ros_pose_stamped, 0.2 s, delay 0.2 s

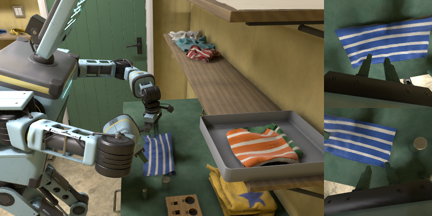R 428 -66 885, 39 17 -91, 38 -93 -1, 35. L 495 95 898, 7 -2 -100, -43 -90 -1, 32. Base. Camera 412 -963 1600, 10 88 -47, 99 -11 0
right_pose: {position: {x: 0.4278, y: -0.0659, z: 0.8847}, orientation: {x: -0.958, y: -0.187, z: -0.212, w: 0.046}}
right_gripper: {position: 0.0350}
left_pose: {position: {x: 0.4951, y: 0.0953, z: 0.8977}, orientation: {x: 0.975, y: -0.220, z: 0.034, w: 0.003}}
left_gripper: {position: 0.0317}
base: {forward: 0.0000, left: 0.0000, turn_left: 0.000}

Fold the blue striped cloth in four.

right_pose: {position: {x: 0.4271, y: -0.0432, z: 0.8844}, orientation: {x: -0.958, y: -0.187, z: -0.212, w: 0.047}}
left_pose: {position: {x: 0.4952, y: 0.0955, z: 0.8978}, orientation: {x: 0.975, y: -0.220, z: 0.035, w: 0.004}}
base: {forward: 0.0000, left: -0.0216, turn_left: 0.000}
